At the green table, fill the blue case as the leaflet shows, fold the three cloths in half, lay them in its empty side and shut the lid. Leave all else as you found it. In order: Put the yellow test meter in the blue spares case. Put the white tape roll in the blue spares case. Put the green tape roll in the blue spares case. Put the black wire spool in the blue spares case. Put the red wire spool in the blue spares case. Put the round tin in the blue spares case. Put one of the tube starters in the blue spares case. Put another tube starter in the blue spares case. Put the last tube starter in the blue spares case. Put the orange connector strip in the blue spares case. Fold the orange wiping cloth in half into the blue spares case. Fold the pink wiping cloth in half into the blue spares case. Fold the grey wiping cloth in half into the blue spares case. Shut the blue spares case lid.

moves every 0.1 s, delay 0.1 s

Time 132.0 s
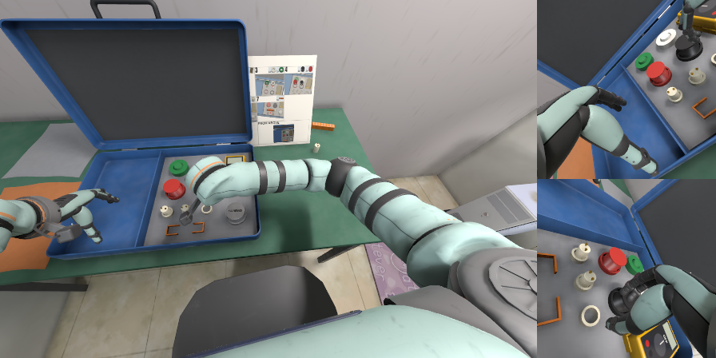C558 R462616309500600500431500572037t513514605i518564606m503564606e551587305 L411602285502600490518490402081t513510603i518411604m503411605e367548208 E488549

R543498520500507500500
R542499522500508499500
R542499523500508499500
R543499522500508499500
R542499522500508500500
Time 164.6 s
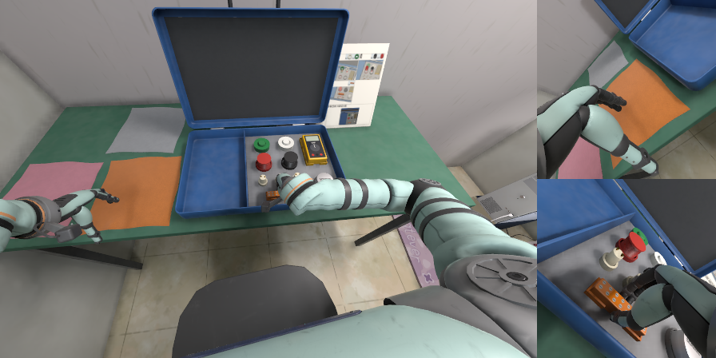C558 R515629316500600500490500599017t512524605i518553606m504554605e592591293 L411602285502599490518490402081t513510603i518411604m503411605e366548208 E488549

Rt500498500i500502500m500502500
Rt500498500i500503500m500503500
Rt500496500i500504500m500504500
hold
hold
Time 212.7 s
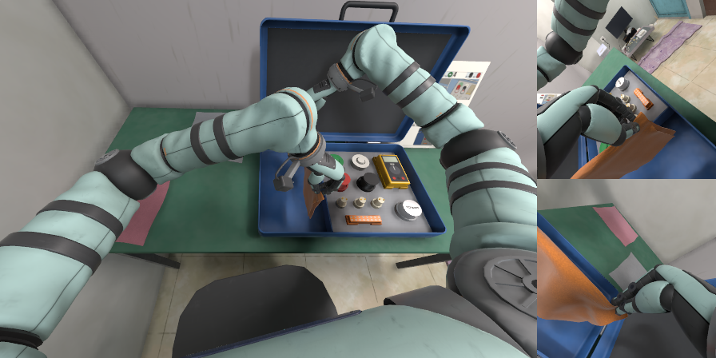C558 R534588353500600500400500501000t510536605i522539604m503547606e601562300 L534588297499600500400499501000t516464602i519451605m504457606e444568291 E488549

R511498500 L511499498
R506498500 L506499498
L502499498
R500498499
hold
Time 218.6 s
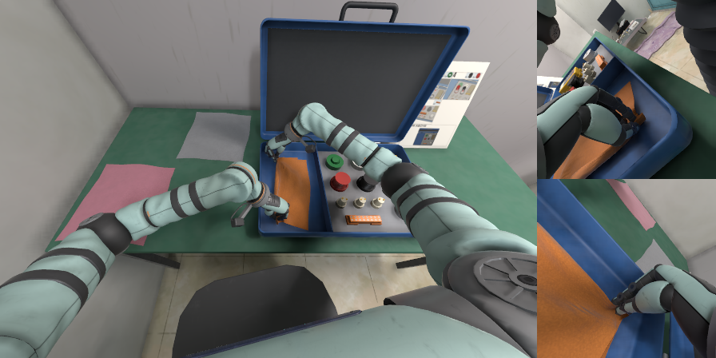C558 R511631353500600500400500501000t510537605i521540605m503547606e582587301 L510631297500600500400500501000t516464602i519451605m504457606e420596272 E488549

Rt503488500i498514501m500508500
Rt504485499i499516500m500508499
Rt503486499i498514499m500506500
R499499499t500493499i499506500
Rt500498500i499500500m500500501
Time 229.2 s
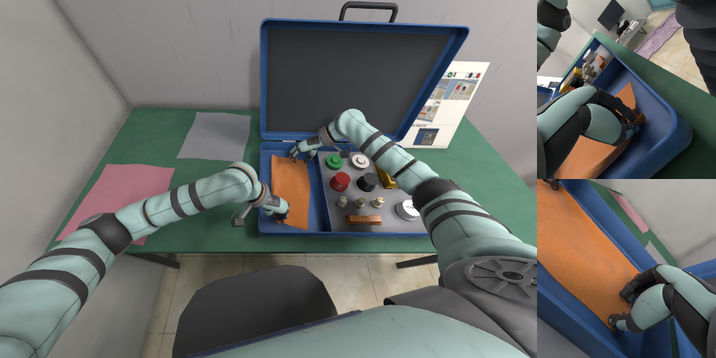C558 R534632352489599500401489501028t513520604i517560605m504560605e598588291 L510631297500600500400500501000t516464602i519451605m504457606e420596272 E488549

hold
hold
hold
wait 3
R499499499
R497500499
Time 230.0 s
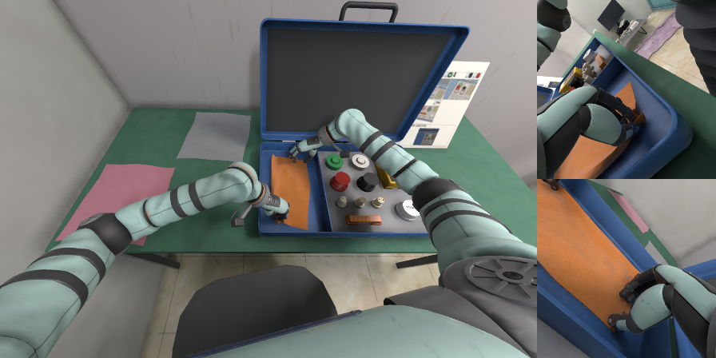C558 R534632352489599500401489501028t513519604i517560605m504560605e598588291 L510631297500600500400500501000t516464602i519451605m504457606e420596272 E488549

R495500499
R494500499
R494500500
R494499500
R494499500
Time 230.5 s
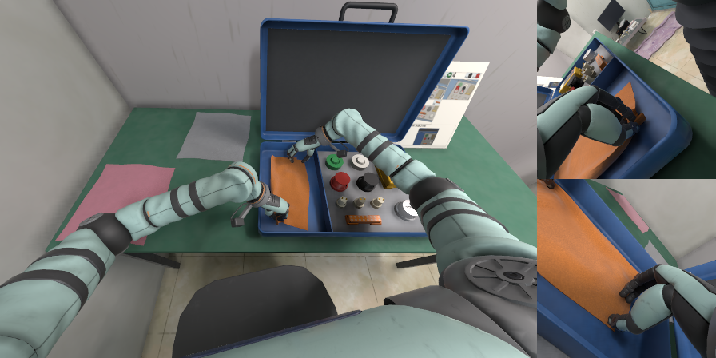C558 R532632352489599500401489501028t513519604i517560605m504560605e596588292 L510631297500600500400500501000t516464602i519451605m504457606e420596273 E488549

R494499500
R494499499
R494499499
R494499500
R495499500
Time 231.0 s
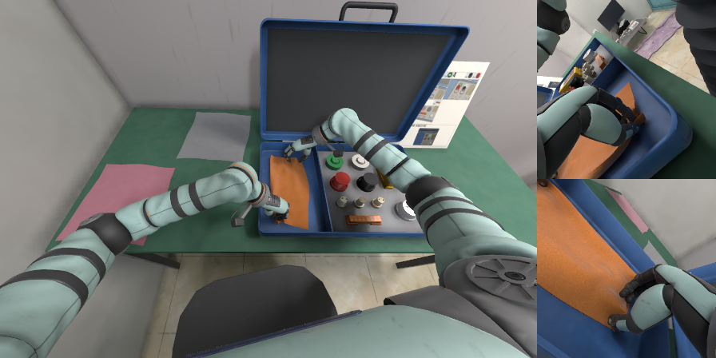C558 R529632353489599500401489501028t513519604i517560605m504560605e594588293 L510631297500600500400500501000t516464602i519451605m504457606e420596272 E488549

R496499499
R497499499
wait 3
Lt499483492i498513494m500508495
Lt498498499i498503498m499497498
Lt497511502i499494500m499488500
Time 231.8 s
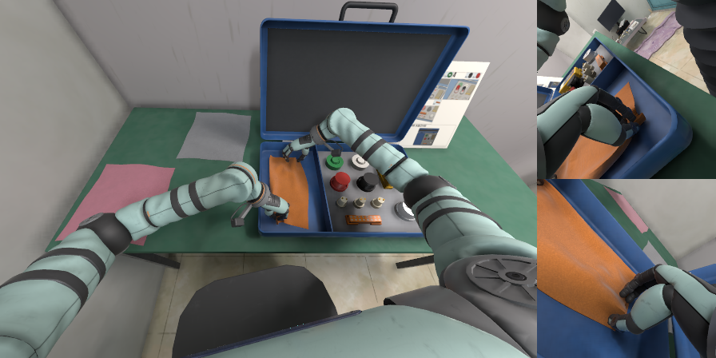C558 R528632353489599500401489501028t513519604i517560605m504560605e594589293 L510631297500600500400500501000t516464602i518451605m503456606e420596272 E488549

Lt497515502i500493500m500487499
Lt497516502i500492501m500489500
Lt499508501i500496501m500495500
Lm500499500
hold
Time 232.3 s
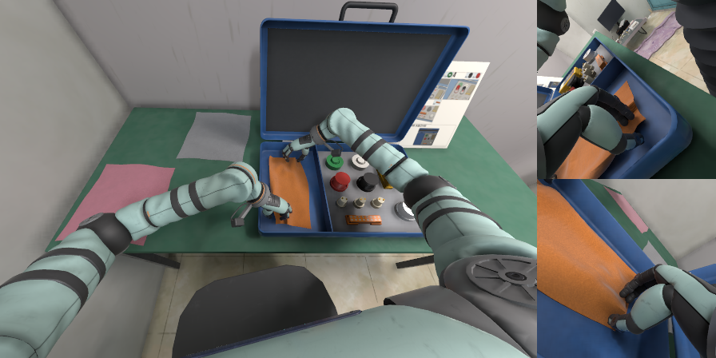C558 R528632353489599500401489501028t513519604i517560605m504560605e594589293 L510631297500600500400500501023t513479605i517443606m503443605e420596272 E488549

L499498499t500499500
R499497499t499500500 L499497499
R499495499 L500495499
R499492499 L500494499
R498488498501500499500t501500500 L499490499
R497484498t501500500 L499486499
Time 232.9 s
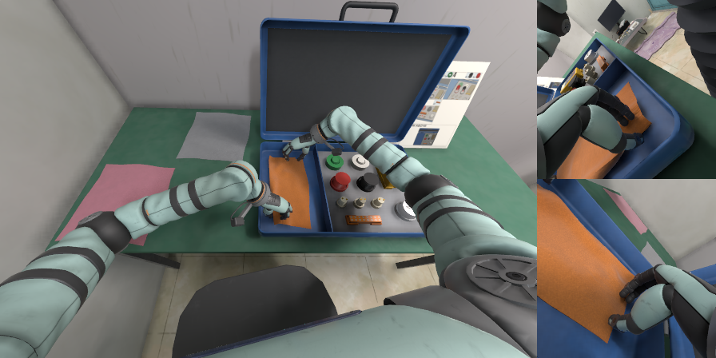C558 R528629353490599500401490501028t512519604i517560605m504560605e595587294 L510628297500600500400500501022t513478604i517443606m503443605e419594273 E488549

R497479497500500497500 L500481498
R495475497500500495500 L499477498
R490474496500500495500 L496475498
R485476495500500495500 L491476498
R477480494500500496500 L484481497
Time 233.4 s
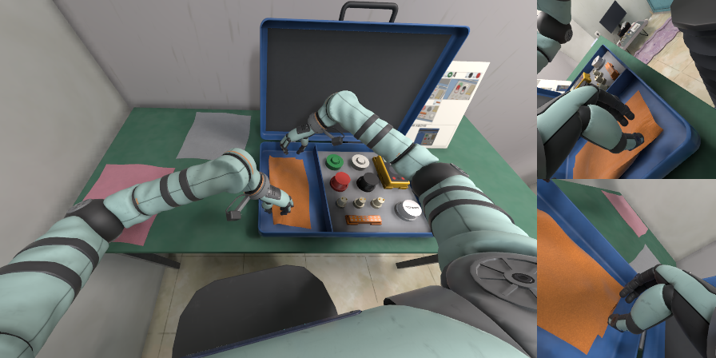C558 R524617351498600501400498501028t513519604i517560605m504560605e595580298 L508617296500600500400500501022t513478604i517443606m503443605e417587278 E488549

R469486493 L477486496
R462490492500500499500 L470491494e474497489
R457494491 L465495494e471499484
R454496491 L463497493
R454496491 L463497493
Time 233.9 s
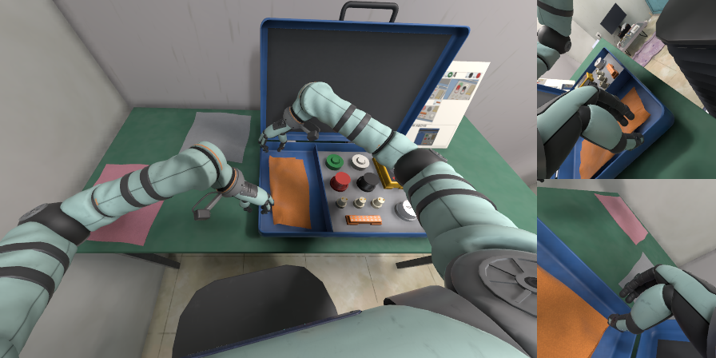C558 R503613348500600500400500501028t513519604i517560605m504560605e582579305 L492612294500600500400500501022t513478604i517443606m503443605e402585271 E488549

R455496491 L463497494
R456496491 L464497494
R458496491 L466497494
R460496492 L468497494
R470497494 L476497495e484496482
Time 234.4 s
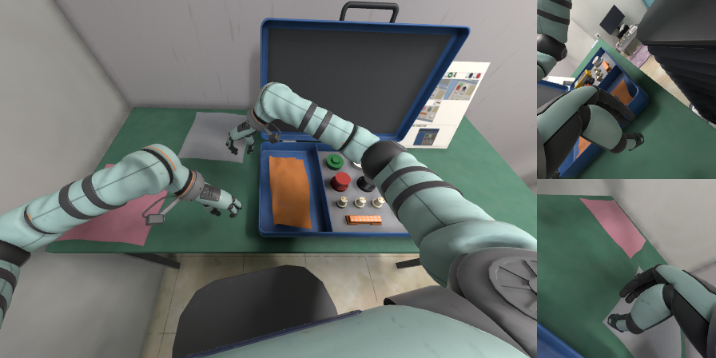C558 R478612344500600500400500501028t513519604i517560605m504560605e564578310 L472611291500600500400500501022t513478604i517443606m503443605e386580259 E488549

R482497496 L485498497
R492498497 L494499498
L499499499
hold
R501498500
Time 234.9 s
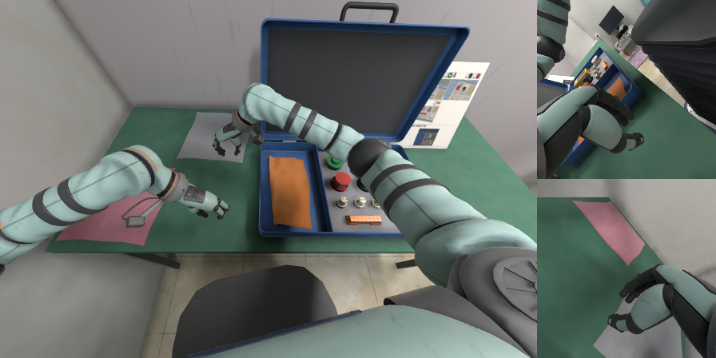C558 R473611343500600500400500501028t513519604i517560605m504560605e560578310 L468611290500600500400500501022t513478604i517443606m503443605e384579255 E488549

hold
Rt500497500i500502500m500502500
R503499499500502500500t500493500i500507500m500507500
R507499499500504500500
R511498499500508500500
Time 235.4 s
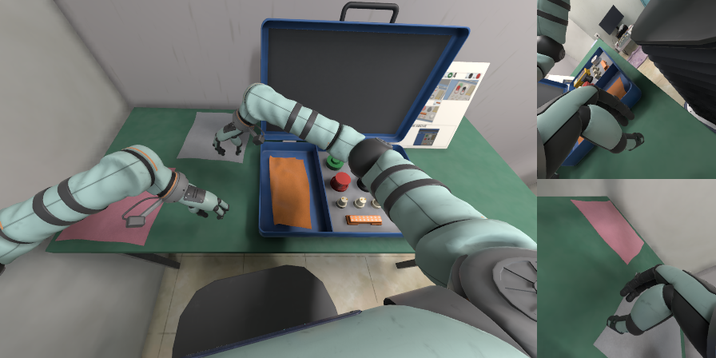C558 R474612343500600500400500504038t513514604i517565605m504565605e562578310 L468611290500600500400500501022t513478604i517443606m503443605e384579255 E488549

R516498500500512500500
R519499501500514500500
R520499500500515501500
R520499500500516501500
R520499501500516500500
